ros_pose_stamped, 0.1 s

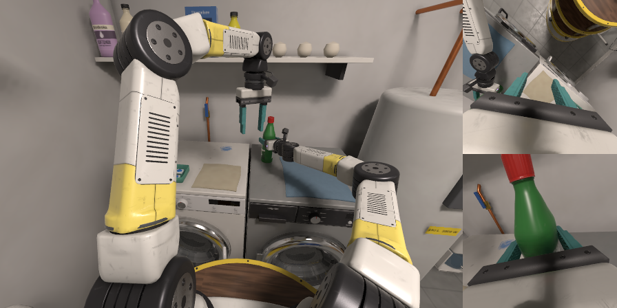R 966 -85 130, 93 32 -19, 33 -94 0, 76. L 606 9 329, 0 0 -100, -46 89 0, 60. Camera -44 10 579, 87 10 -48, 11 -99 0
right_pose: {position: {x: 0.9661, y: -0.0849, z: 0.1300}, orientation: {x: -0.762, y: -0.128, z: -0.626, w: 0.106}}
right_gripper: {position: 0.0762}
left_pose: {position: {x: 0.6061, y: 0.0093, z: 0.3289}, orientation: {x: 0.236, y: -0.972, z: -0.001, w: 0.000}}
left_gripper: {position: 0.0604}

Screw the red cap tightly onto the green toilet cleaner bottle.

right_pose: {position: {x: 0.9660, y: -0.0854, z: 0.1284}, orientation: {x: -0.762, y: -0.128, z: -0.626, w: 0.105}}
right_gripper: {position: 0.1081}
left_pose: {position: {x: 0.6060, y: 0.0094, z: 0.3290}, orientation: {x: 0.236, y: -0.972, z: -0.001, w: 0.001}}
